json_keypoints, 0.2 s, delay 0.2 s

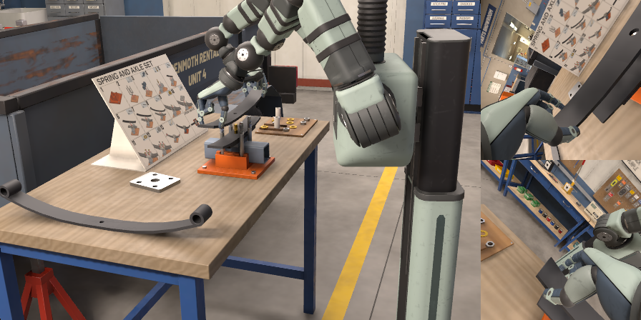R 350 -374 979, -8 -11 -99, -96 27 4, 25, tips 12 14 104, 11 64 105, 5 38 53, -9 36 47. L 440 -49 979, 8 14 -99, -96 28 -4, 24, tips 15 -15 104, 15 -65 106, 5 -38 53, -8 -36 47. Base. Camera 218 1357 1388, 10 -94 -34, -99 -9 -3
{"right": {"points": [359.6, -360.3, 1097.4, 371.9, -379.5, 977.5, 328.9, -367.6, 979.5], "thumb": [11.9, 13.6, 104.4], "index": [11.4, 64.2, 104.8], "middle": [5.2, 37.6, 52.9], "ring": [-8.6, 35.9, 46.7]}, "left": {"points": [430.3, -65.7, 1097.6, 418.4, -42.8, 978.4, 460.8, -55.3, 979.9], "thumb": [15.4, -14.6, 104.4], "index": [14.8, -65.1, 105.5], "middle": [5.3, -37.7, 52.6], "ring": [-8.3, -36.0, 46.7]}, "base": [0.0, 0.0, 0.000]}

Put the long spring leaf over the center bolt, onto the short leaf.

{"right": {"points": [359.4, -359.9, 1089.8, 363.6, -377.6, 970.3, 335.1, -369.8, 971.8], "thumb": [13.9, 42.4, 95.7], "index": [16.0, 35.8, 96.1], "middle": [5.2, 37.6, 52.8], "ring": [-8.6, 35.9, 46.6]}, "left": {"points": [430.4, -66.2, 1090.3, 424.9, -45.9, 971.3, 452.6, -54.0, 972.2], "thumb": [16.4, -42.6, 96.4], "index": [16.5, -36.3, 96.2], "middle": [5.3, -37.7, 52.5], "ring": [-8.3, -36.0, 46.6]}, "base": [0.1, 0.1, 0.000]}
